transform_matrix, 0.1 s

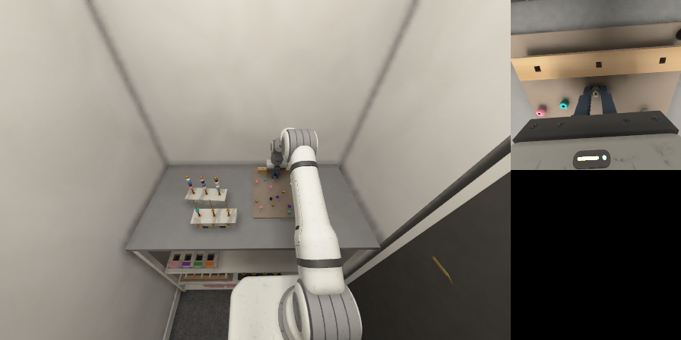R 727 8 872, 0 0 -100, 0 -100 0, 17. Base. Camera 6 148 1617, 72 -2 -69, -3 -100 0
matrix: 1.000 0.001 0.002 0.727 0.001 -1.000 -0.002 0.008 0.002 0.002 -1.000 0.872; gripper: 0.017
base: 0.000 0.000 0.000

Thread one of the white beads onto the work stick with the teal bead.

matrix: 1.000 0.000 0.003 0.727 0.000 -1.000 -0.002 0.009 0.003 0.002 -1.000 0.893; gripper: 0.015
